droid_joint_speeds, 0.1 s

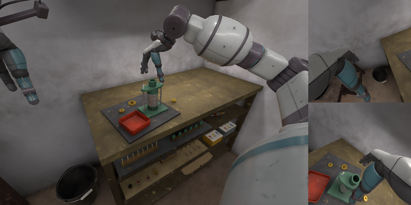R joints -4 87 62 116 74 -81 39, 624 -558 223, 2 0 -100, 96 -27 2, 119, tips 21 -14 152, 34 130 154, 9 129 155. L joints 141 20 -80 103 70 -96 81, 721 -109 282, 0 0 -100, -100 0 0, 119, tips 22 14 152, 30 -130 154, 6 -130 154. Torso joints 279. Camera 233 -71 450, 52 -67 -53, -79 -61 0

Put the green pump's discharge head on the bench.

[-0.02, -0.03, -0.03, 0.02, -0.04, 0.04, 0.01, 0.03, -0.001, 0.080, 0.019, -0.002, -0.060, 0.007, -0.001, -0.061, 0.002, 0.00, 0.00, 0.00, 0.00, 0.00, 0.00, 0.00, 0.00, 0.000, 0.000, 0.000, 0.000, 0.000, 0.000, 0.000, 0.000, 0.000, 0.000]
